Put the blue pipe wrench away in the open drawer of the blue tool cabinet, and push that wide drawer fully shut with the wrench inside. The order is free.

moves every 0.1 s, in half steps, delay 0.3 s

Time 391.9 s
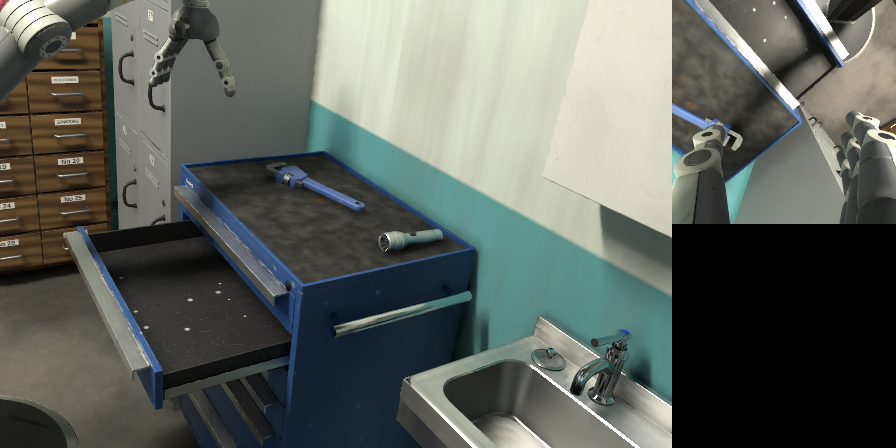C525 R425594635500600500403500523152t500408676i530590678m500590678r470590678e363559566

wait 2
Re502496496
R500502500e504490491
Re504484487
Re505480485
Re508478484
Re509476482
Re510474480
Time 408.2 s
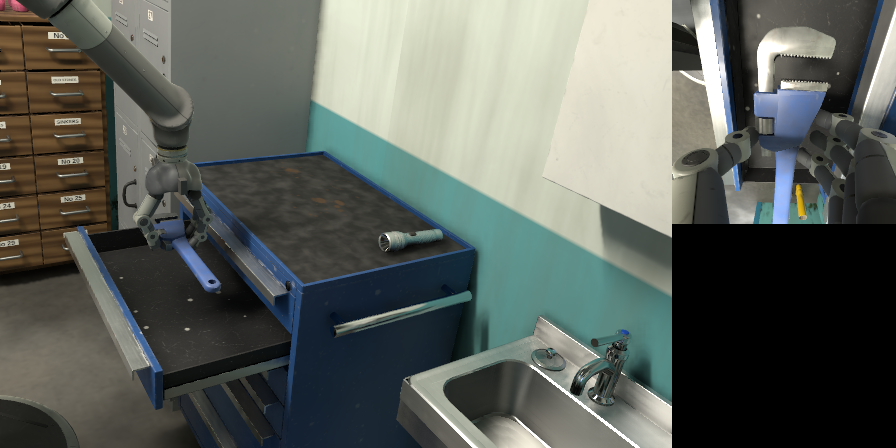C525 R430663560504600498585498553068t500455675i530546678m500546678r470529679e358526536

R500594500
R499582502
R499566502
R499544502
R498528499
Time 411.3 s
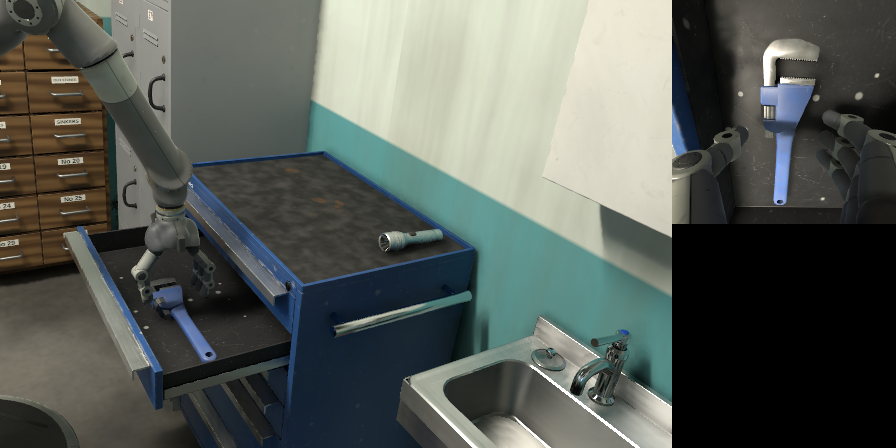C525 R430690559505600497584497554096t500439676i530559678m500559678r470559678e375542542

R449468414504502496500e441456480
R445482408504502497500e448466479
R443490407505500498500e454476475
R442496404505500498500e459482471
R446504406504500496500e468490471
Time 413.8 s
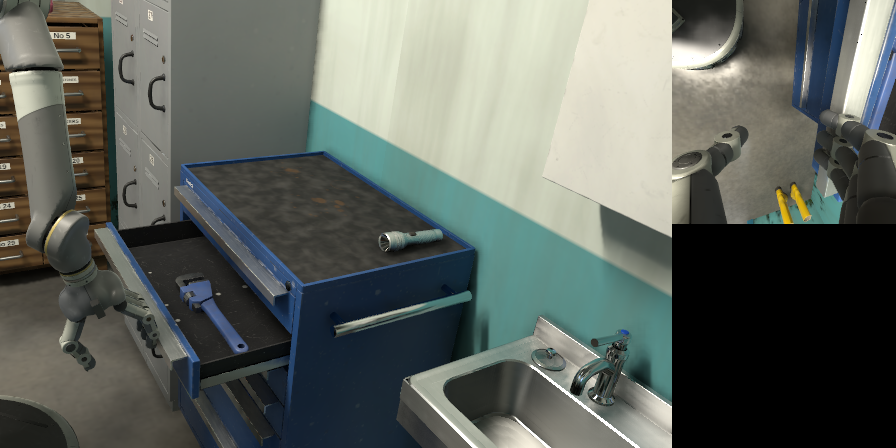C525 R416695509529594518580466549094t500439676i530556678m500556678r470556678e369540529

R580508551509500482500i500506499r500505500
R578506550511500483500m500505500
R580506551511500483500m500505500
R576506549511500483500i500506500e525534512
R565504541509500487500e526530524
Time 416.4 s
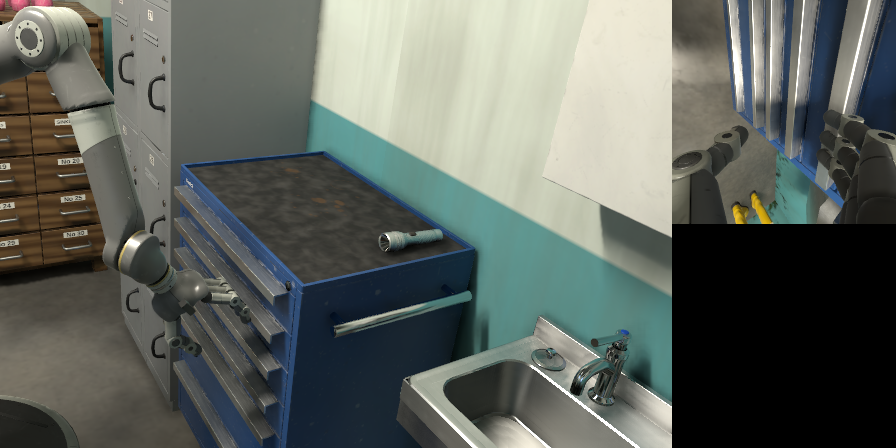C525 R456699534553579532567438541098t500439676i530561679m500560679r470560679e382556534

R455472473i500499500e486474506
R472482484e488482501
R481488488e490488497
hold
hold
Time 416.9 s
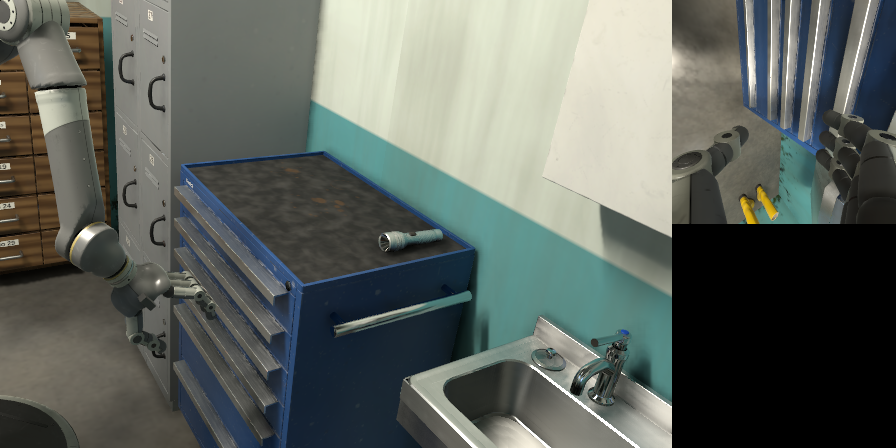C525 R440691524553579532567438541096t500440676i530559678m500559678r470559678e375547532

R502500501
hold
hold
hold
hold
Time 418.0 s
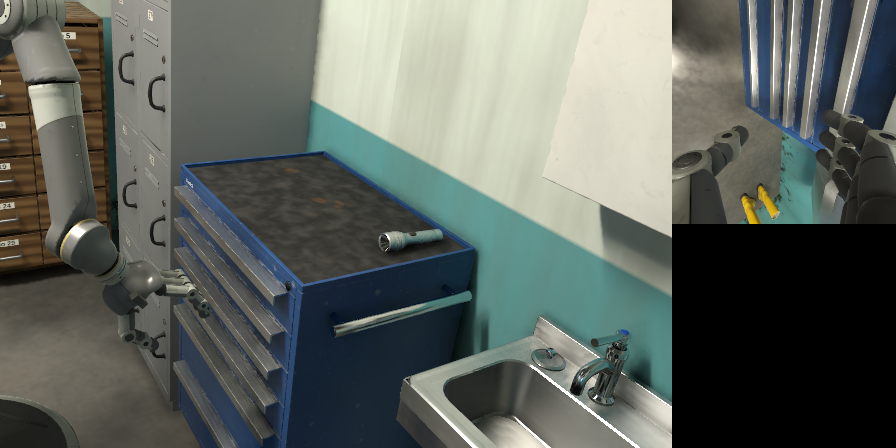C525 R438690523552579532567439541096t500440676i530559678m500559678r470559678e374545531

done
